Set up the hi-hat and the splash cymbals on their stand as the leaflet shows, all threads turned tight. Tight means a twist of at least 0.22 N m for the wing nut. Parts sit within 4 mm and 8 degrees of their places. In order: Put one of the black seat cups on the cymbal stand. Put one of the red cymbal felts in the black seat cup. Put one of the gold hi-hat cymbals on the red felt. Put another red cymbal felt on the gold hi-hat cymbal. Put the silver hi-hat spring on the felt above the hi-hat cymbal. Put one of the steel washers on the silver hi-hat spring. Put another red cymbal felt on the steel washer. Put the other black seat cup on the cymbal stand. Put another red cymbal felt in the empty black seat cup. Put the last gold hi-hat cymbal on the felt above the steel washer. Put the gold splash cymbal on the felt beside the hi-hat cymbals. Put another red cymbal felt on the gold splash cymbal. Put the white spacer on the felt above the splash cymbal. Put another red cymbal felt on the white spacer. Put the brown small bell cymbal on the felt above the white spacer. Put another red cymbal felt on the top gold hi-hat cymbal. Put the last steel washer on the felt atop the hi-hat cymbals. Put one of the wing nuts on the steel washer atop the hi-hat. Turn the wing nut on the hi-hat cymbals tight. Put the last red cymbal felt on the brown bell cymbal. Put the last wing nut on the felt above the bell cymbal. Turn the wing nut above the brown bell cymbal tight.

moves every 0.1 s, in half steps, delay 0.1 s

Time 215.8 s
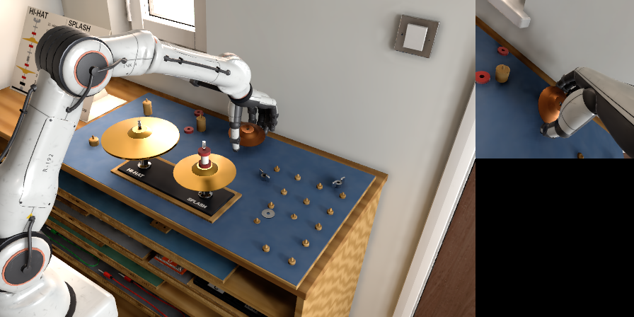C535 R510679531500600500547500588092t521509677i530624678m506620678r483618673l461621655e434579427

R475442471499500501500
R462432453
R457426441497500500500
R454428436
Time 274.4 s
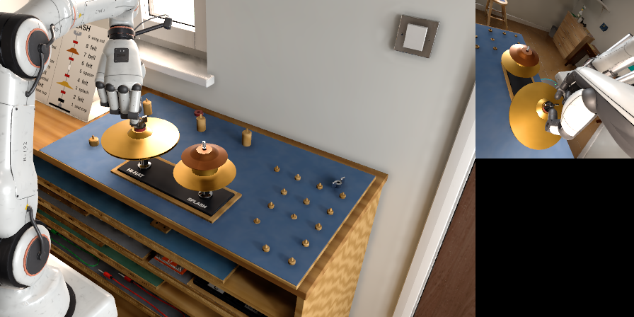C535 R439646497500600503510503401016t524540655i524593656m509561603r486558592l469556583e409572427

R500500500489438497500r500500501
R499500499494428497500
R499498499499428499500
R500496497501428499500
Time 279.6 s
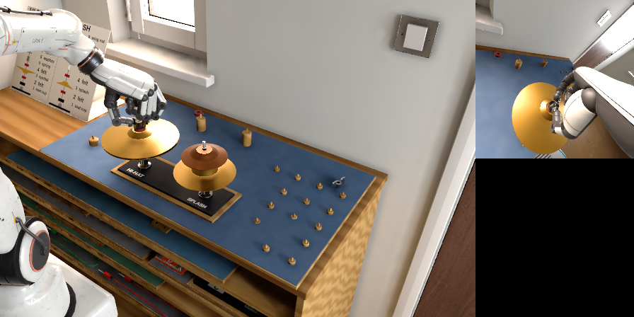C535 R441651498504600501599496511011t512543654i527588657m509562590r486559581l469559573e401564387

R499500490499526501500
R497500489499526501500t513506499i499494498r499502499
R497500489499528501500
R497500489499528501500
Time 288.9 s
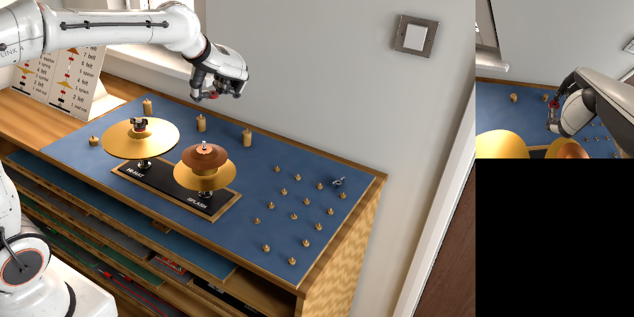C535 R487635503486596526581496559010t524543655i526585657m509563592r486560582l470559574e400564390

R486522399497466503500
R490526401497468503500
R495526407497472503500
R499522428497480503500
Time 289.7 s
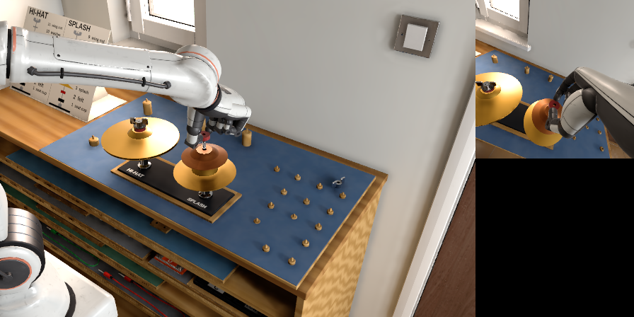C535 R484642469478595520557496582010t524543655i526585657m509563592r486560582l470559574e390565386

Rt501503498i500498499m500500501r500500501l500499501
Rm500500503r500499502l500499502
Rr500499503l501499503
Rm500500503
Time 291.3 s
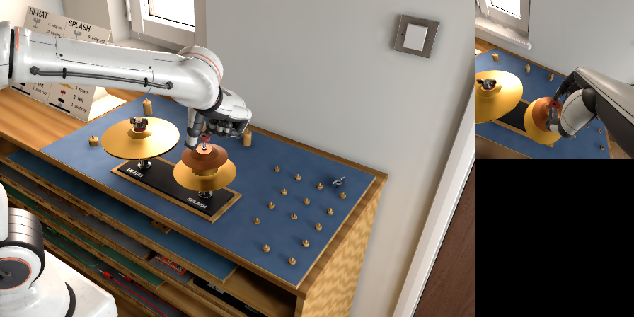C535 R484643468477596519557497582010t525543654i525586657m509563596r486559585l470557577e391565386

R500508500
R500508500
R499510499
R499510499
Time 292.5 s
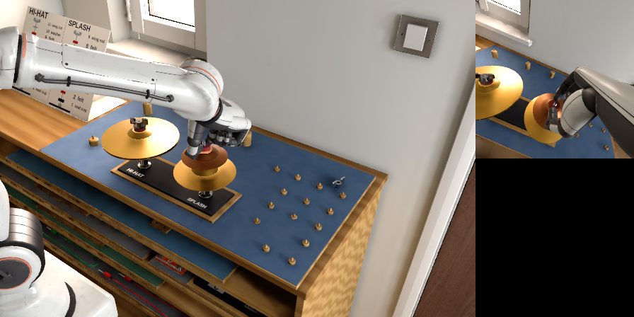C535 R484649468477596519557497582010t525543654i525586657m509563596r486559585l470557577e392564387

hold
R499500499i500497499
Rt500501499i500499499
R499498499t500500499i500501500
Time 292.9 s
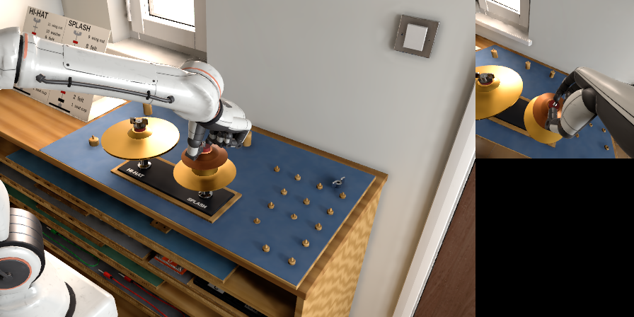C535 R484650468477596519557497582010t525543655i525586657m509563596r486559586l470557578e393564387

R499496499t500499500
R504494499t500498500i500501500
R524486493499504499500t500497500i500502499
R548478486499512499500t500496500i500504500
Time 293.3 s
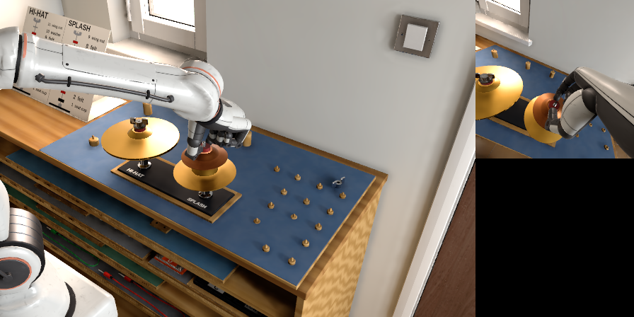C535 R484649468477596519557497582012t525542654i525587657m509563596r486559586l470557578e393564387

R568476490497522497500t500495500i499508499m500499504r500500503l500499502
R578482497496530496500t500498501i499506500m500499506l500498504
R578490505494534494500m500499507l500498505
R573498509496536493500m500500505r500500503
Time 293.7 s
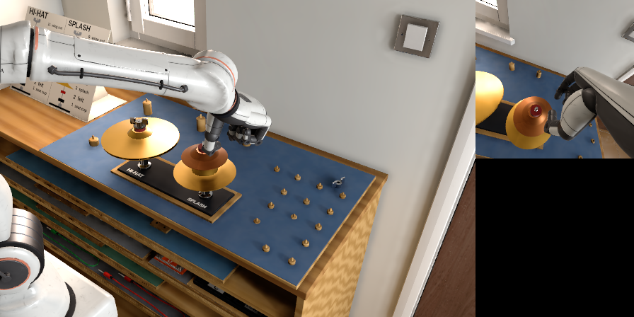C535 R498645467481596520568498573020t525537654i525594656m509562599r486559588l469556580e397564389

R569506514494536491500m500500503l501500503
R565510515493536493500r500500503
R561516516493536493500m500500501r500499502
R558518516493536493500l500500501
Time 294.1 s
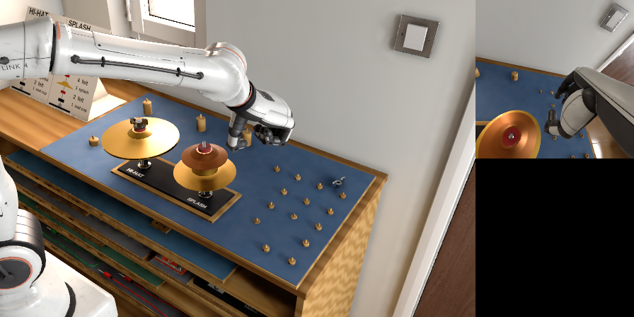C535 R514646469489598519585499552019t525538655i524595657m509561604r486559591l470555584e404564392

R556520518494534494500r500499502
R556524518494534494500
R555526519493536493500
R554528518492536494500
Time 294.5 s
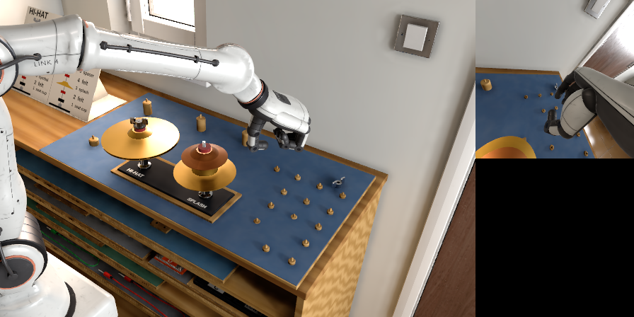C535 R527651472496599516596499529019t525538655i524595657m509561605r486558594l470555585e413565397

R554530518493536496500
R554532518493534496500
R554534518492536497500
R554536518492536497500
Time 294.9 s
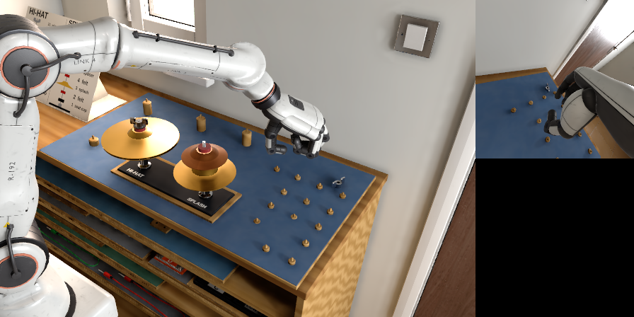C535 R540658476501599511600498502019t525538655i524595657m509561605r486558594l470555585e424568406

R554538515493534499500
R556540515492534500500
R561544513492536500500
R561546513492534500500
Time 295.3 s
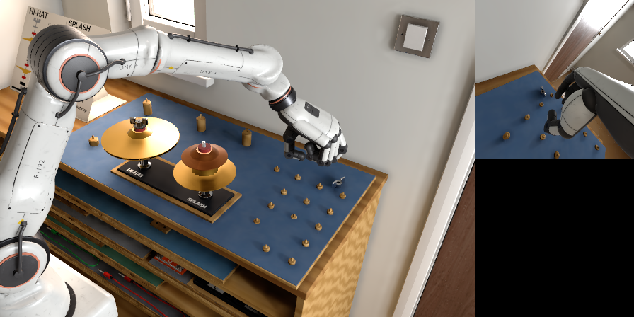C535 R552666479503600505597498475019t525538655i524595657m509561605r486558594l470555585e437577418

R559548512494532500500
R558548511494528500500
R545536506496518499500
R528524503
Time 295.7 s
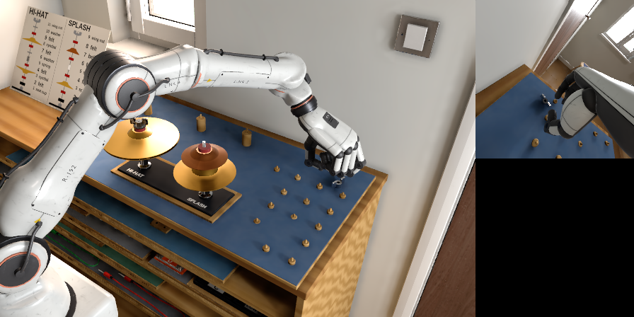C535 R565677481502600499588498453019t525538655i524595657m509561605r486558594l470555585e452592430

R514510500
R506504500500500500500
hold
hold
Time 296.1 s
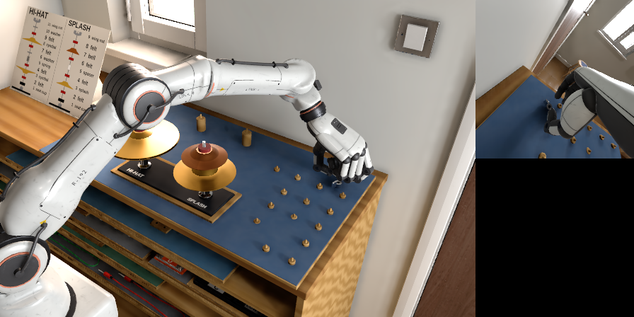C535 R570681482502600498586497450019t525538655i524595657m509561605r486558594l470555585e457598433

hold
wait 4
R497496500
hold
hold
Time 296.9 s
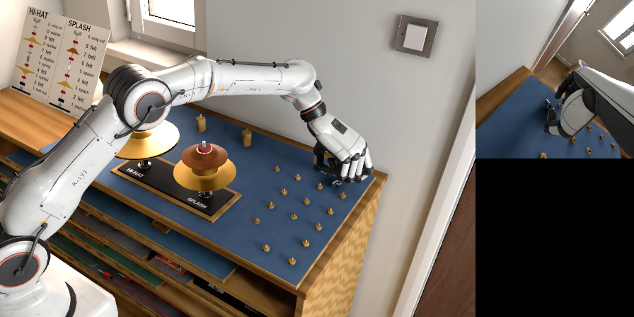C535 R570681482502600498586497450019t525538655i524595657m509561605r486558594l470555585e457598433

hold
R500506500t500502500i500499500
R500514500t499504498i500496498m500500499r500500499l500500499
R500522500t500502500i500497500m500500501r499500500l501500500
R500526500t500502499i500497499m500501500
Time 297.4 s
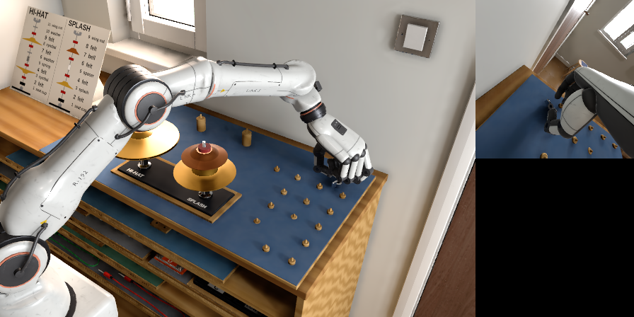C535 R570682482502600498586497450017t525539655i524594656m509561605r486558594l470555585e457599433

R499526499t501507498i501493498m500500497r500500497l501501497
R499518499t500499500i500499500m500500501r500499500l500501500
R499508499t500503499i501496499m500500499r500500499l500500499
Rt499498502i499503502m500500503r500500502l500499502
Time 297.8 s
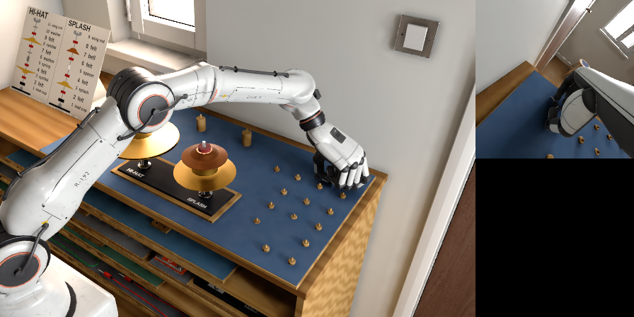C535 R570688482502600498586497450009t525544653i525588655m509561603r486557592l470556583e458600434

Rt500500501
hold
Rt500502500i500498500
Rt500505500i501495500
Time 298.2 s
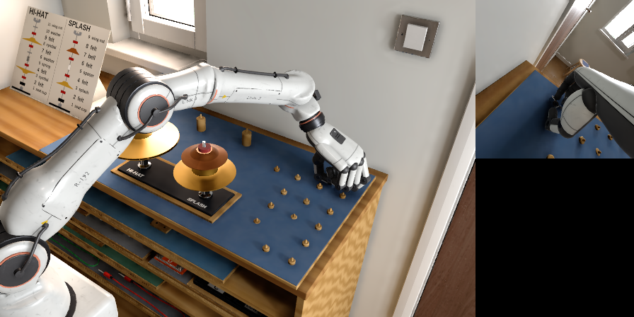C535 R570688482502600498586497450012t524543655i525590656m509561606r486557594l470555585e458600434

hold
Ri501495500
Rt500502500i500495500
Rt500502500
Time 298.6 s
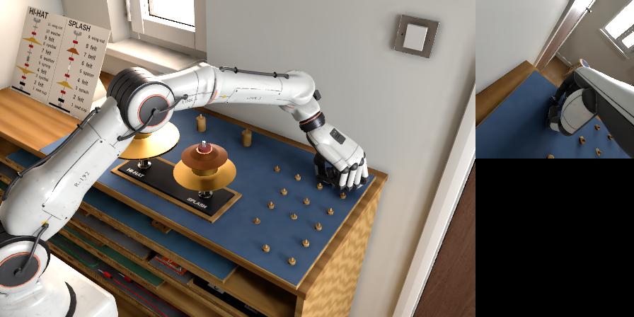C535 R570688482502600498586497450005t524548655i526586656m509561606r486557594l470555585e458600434

Rt500498500i499500500
Rt500501499i500498499m500501498r500500499l500501499
Rt501504497i501495497m500500495r500500496l501500496
Rt501506497i501493497l501501496
Rm500500495r500500496l501501496
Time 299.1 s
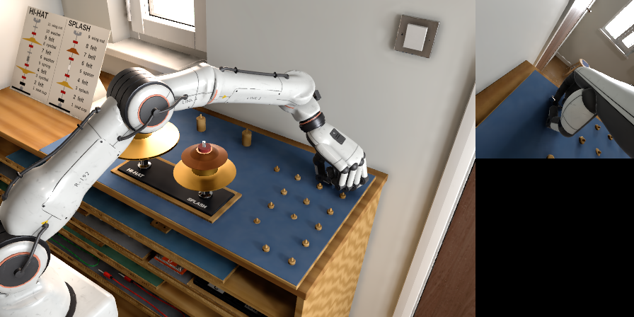C535 R570688482502600498586497450003t525548654i526583656m509562602r486557591l470556582e458600434

R499490499t501506498i501494498m500500495r500500496l501501496
R494480500501498499500r500500496
R476462501501492499500t500507498m500500496r500501496l501501497
R452444502500486500500i501494498m500500496r500501496l500501497
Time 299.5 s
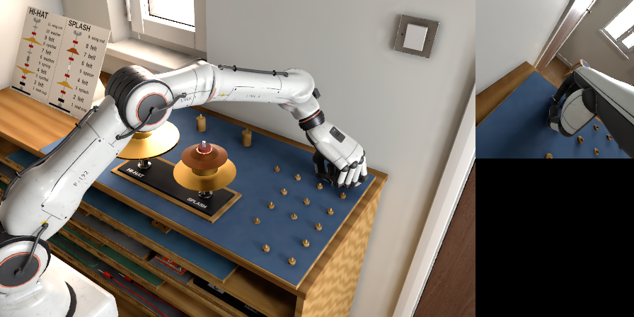C535 R569686482502600499587497451002t525548654i526582656m509562597r486557586l470557578e457599433

R438434502500476500500
R432432499500466500500t501507498i501493497m500500496r499501496l500501497
R432436494500462500500
R436442492499462501500m500501497r499501497l500501498
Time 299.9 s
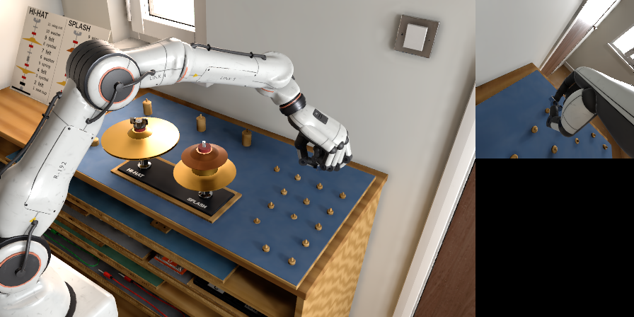C535 R556672483504600499595496470002t524549654i526583656m509562592r486558582l470558574e445584426

R439446492500462503500m500502498r500502498l500501498
R439448492501462501500
R439452489501464501500
R441454488500464503500r499502499
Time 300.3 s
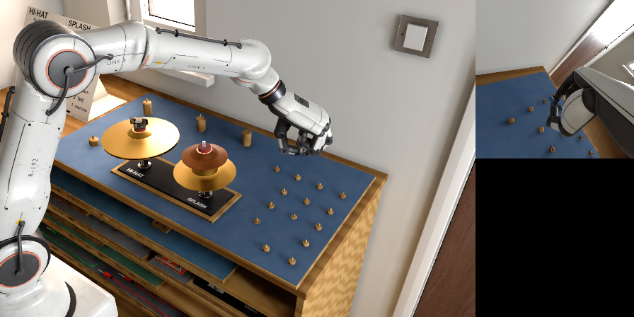C535 R543661481504600500600496499003t524549654i526583656m509564590r486560580l469559572e431573415

R441456485500462503500
R439458484501462501500
R439462484501464501500
R439464484500462503500
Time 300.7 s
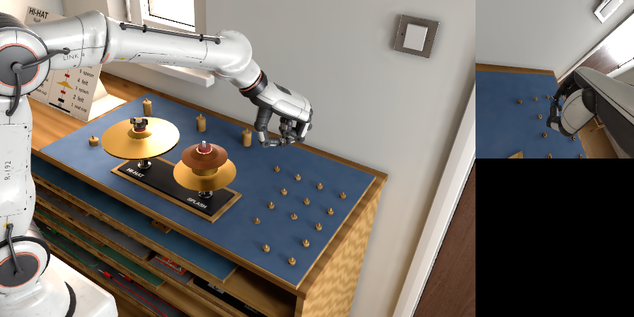C535 R530652478504600500596496527003t524549654i526583656m509564590r485561579l469559572e418567404

R437466484500462503500
R435468482500464503500
R431470481500462503500
R428474481500462503500
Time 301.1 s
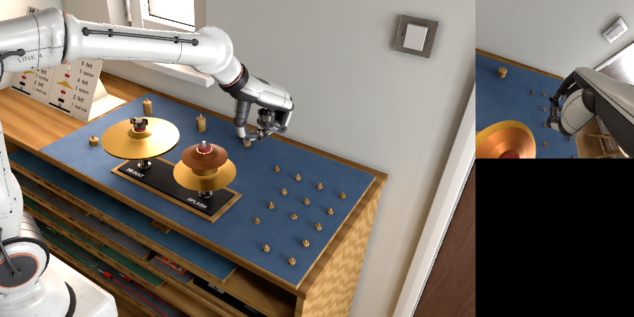C535 R515646475504600501585496553003t524549654i526583656m509564590r485561579l469559572e406564394

R422478481500462503500
R418484479501462504500
R415492479501464504500
R417498481500468503500
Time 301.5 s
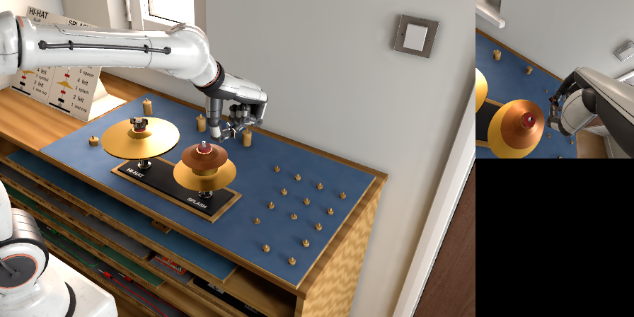C535 R498642470504600502566496575003t524549654i526583656m509564590r485561579l469559572e394564385

R437502487499480504500
R458504491500492506500
R477506497
R489502500500498503500
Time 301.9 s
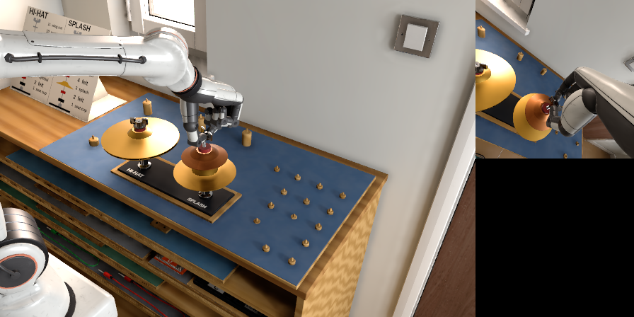C535 R485643468503600502556497582003t524549654i526583656m509564590r485561579l469559572e384566379

R497500500
hold
hold
hold
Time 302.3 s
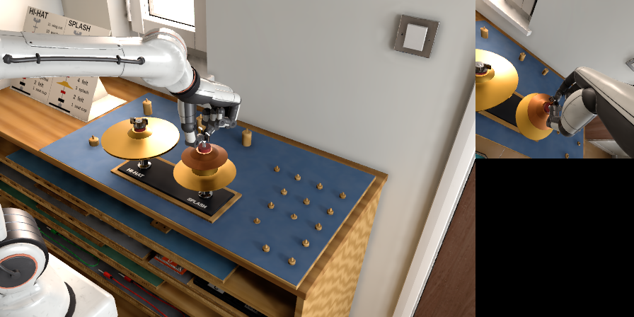C535 R485643468502600502556497583003t524549654i526583656m509564590r485561579l469559572e384566379

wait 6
R501500499
hold
R500500500
hold
hold
R501502499
R501504499
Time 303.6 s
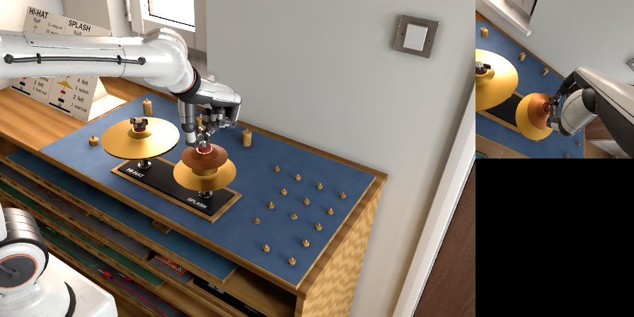C535 R485643468502600502556497583003t524549654i526583656m509564590r485561579l469559572e384566379

R500508500
R499508499
R499510499
R501508499
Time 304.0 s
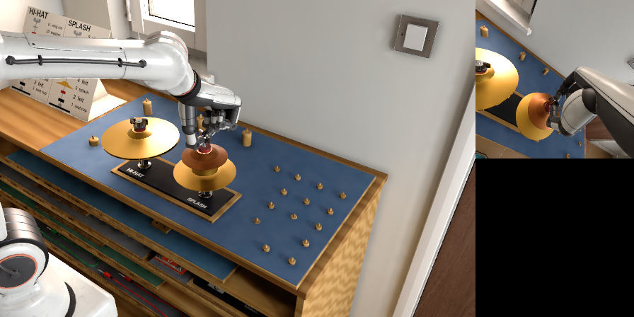C535 R485645468502600502556497583003t524549654i526583656m509564590r485561579l469559572e384566379

R501510499
R500508500
R500506500
hold
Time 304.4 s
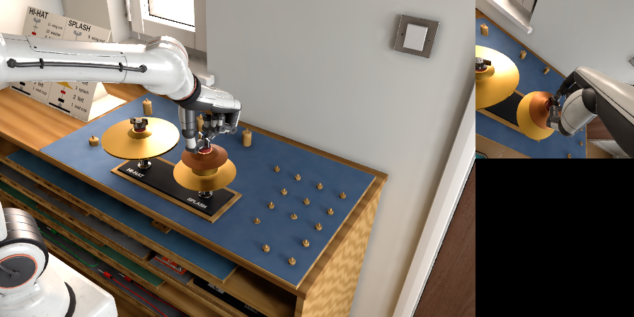C535 R485647468502600502556497583003t524549654i526582656m509564590r485561579l469559572e385566379

hold
R501500499t501503499i501497499
R501498499t500500501i500499500l500500501
R500492500t500499500i500501500l500500501
R500486500t500498500i500502500l501500500
R501480501t500498499i500502499l501500500
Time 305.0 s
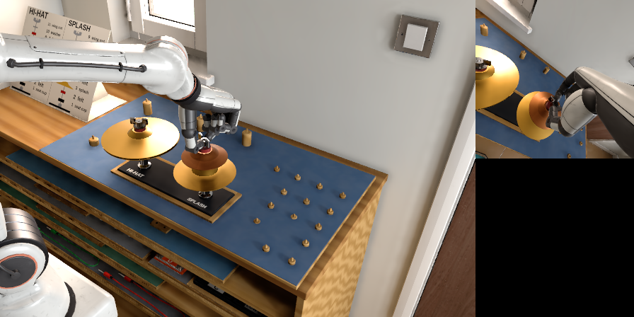C535 R485646468502600502556497583005t525547655i526583657m509564590r485561579l468559572e385566379

R504478504t500497499i500503499
R504480507t500492500i499509500m500499506r501497504l501497503
R503482509t499488500i498514500m500498510r500498504l500498504
R504486510t495485508i497517507m500497511r500497509l501497508
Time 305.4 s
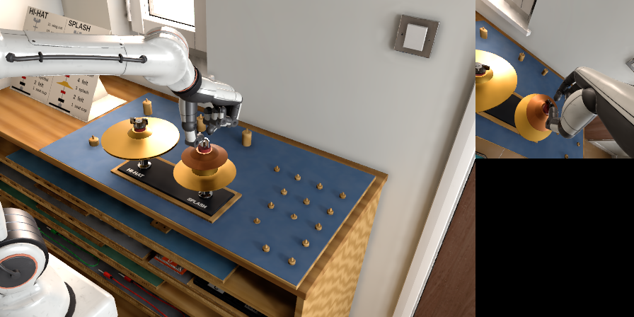C535 R485642469502600502556497583011t525543654i525587656m509563591r485561580l469559573e385566380

R504494510t495485515i497517516m499500508r500500506l501500505
R506498511t498487519i498510519m499500506r500499504l501500503
R503498514t501491514r500500503l501500502
R494500528500496500500i500500505r500500503l500500502
